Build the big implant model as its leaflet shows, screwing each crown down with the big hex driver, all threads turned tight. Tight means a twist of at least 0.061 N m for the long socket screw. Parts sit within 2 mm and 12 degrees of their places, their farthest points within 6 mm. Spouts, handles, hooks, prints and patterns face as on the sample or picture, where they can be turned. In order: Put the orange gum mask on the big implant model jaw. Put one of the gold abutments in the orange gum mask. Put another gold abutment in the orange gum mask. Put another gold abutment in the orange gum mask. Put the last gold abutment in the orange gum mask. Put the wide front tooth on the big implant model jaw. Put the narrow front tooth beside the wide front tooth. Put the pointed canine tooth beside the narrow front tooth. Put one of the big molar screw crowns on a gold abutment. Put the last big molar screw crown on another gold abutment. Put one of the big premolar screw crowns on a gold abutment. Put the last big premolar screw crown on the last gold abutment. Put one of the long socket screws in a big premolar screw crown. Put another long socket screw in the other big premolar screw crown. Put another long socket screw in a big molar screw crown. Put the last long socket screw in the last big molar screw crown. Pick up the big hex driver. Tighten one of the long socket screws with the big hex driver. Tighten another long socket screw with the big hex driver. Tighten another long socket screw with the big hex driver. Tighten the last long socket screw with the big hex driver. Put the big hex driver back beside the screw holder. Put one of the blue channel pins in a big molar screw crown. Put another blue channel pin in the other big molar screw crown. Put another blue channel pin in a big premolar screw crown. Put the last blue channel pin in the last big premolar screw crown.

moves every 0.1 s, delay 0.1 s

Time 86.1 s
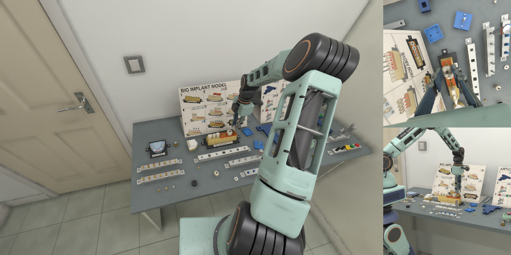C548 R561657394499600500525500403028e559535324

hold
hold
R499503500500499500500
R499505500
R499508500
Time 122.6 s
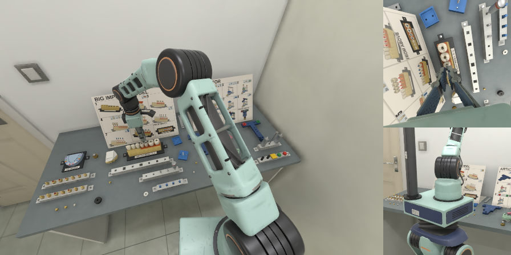C548 R434653373500600501525501403007e493540325

R500512500
R500511500
R500511500
R500510500
R500507500
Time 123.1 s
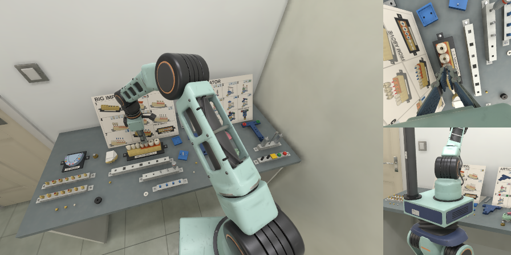C548 R433660373500600501525501403007e491543326

hold
hold
R500499500500500500510
hold
hold
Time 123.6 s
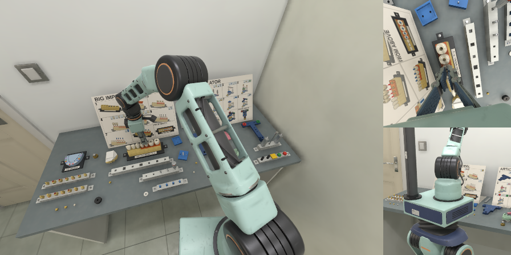C548 R434661373500600501525501403009e491543327

hold
hold
hold
R500497500
R500495499
R504493493
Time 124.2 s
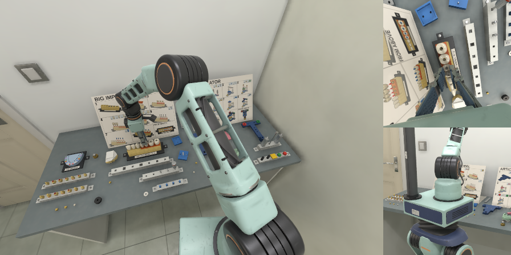C548 R434659373500600501525501403017e491543326

R509494486
R516498476
R521503467
R524506462
R525508461
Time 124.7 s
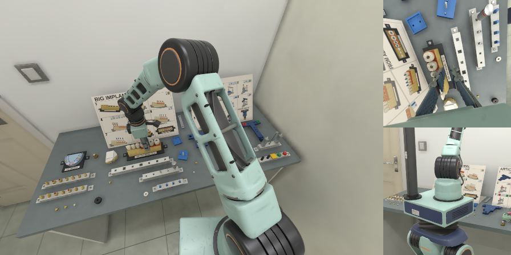C548 R442659359500600501525501403017e496532320

R525510461
R524511462
R522512464
R520512468
R515511478
